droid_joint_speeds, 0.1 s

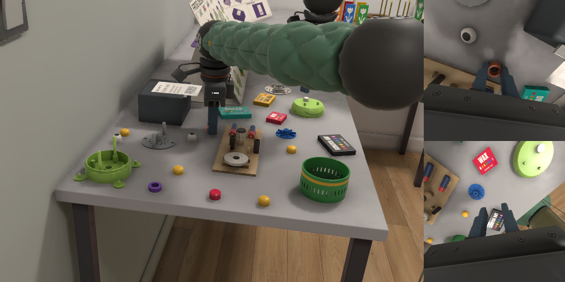R joints 91 50 -94 131 -92 87 -51, 575 -150 118, 0 0 -100, -74 -67 0, 28. L joints 88 13 -100 84 88 -80 72, 802 -132 14, 0 0 -100, 0 -100 0, 24. Torso joints 602. Camera 863 858 474, -6 -89 -45, -100 4 4

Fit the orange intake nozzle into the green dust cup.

[0.00, 0.00, 0.00, 0.00, 0.00, 0.00, 0.00, 0.74, 0.07, 0.05, 0.08, 0.07, 0.01, -0.04, 0.10, 0.99, 0.001]
